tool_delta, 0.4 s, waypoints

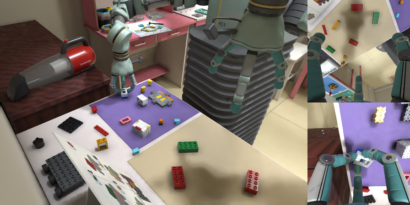R -116 548 799, 1 100 0, 14 0 -99, 19, tips 0 -14 143, 18 6 145, -19 8 145. L 193 256 402, 0 100 0, -57 0 82, 142, tips 0 82 147, 71 -41 147, -71 -41 147. Base. Camera 577, 1 61 79, 100 -2 0

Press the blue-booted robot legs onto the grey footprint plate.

R512503475499500496485t500508496i478496490m523492488 L500500500 B500500500
